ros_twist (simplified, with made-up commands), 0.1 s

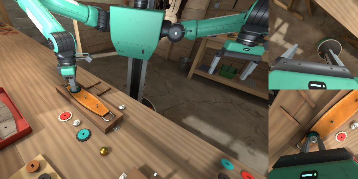R 547 -171 64, 0 0 -100, 83 55 0, 27. L 414 474 216, 0 0 -100, 0 -100 0, 110. Base. Camera 938 207 430, -78 -16 -60, -27 96 8

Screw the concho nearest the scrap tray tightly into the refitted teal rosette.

right_twist: {linear: {x: 0.001, y: 0.000, z: 0.000}, angular: {x: 0.01, y: 0.06, z: -2.24}}
right_gripper: {position: 0.000}
left_twist: {linear: {x: 0.000, y: 0.000, z: 0.000}, angular: {x: 0.00, y: 0.00, z: 0.00}}
left_gripper: {position: 0.110}
cmd_vel: {linear: {x: 0.000, y: 0.000}, angular: {z: 0.00}}
